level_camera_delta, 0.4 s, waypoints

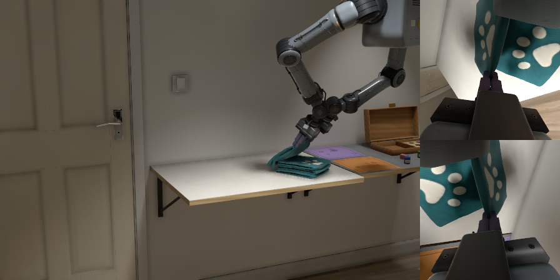R 486 572 2627, -44 83 33, -67 -56 50, 5. L 404 572 2516, -44 84 33, 67 55 -50, 7. Base. Camera 726, 0 21 98, 100 1 0

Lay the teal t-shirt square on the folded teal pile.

R539537470508500510497 L538536470508501511497 B500500500
